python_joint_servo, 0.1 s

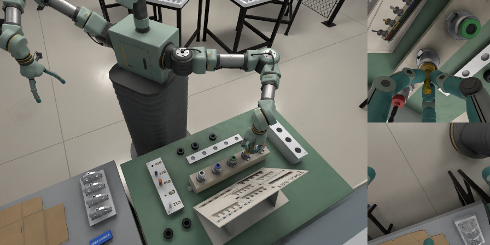R joints -25 134 20 118 -78 75 107, 397 -334 319, 0 0 -100, 0 100 0, 142, tips 0 -82 147, 71 41 147, -71 41 147. L joints 86 123 -96 111 -121 96 -95, 131 629 164, 0 0 -100, 59 -81 0, 8, tips 0 10 147, 12 -6 147, -11 -6 147. Torso joints 416. Base. Camera 724 598 1044, -52 -28 -80, -49 87 1
right.servo_j([-0.439, 2.342, 0.350, 2.052, -1.369, 1.303, 1.860])
right.gripper.move(0.142)
right.move_thumb(0.000, -0.082, 0.147)
right.move_index(0.071, 0.041, 0.147)
right.move_middle(-0.071, 0.041, 0.147)
left.servo_j([1.497, 2.142, -1.678, 1.931, -2.106, 1.675, -1.656])
left.gripper.move(0.008)
left.move_thumb(0.000, 0.010, 0.147)
left.move_index(0.012, -0.006, 0.147)
left.move_middle(-0.011, -0.006, 0.147)
torso.move(0.416)
base.move(0.000, 0.000, 0.000)

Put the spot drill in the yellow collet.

right.servo_j([-0.435, 2.343, 0.351, 2.049, -1.366, 1.307, 1.855])
left.servo_j([1.410, 2.140, -1.476, 1.945, -2.079, 1.814, -1.724])
left.gripper.move(0.014)
left.move_thumb(0.000, 0.014, 0.147)
left.move_index(0.015, -0.008, 0.147)
left.move_middle(-0.014, -0.008, 0.147)
torso.move(0.414)
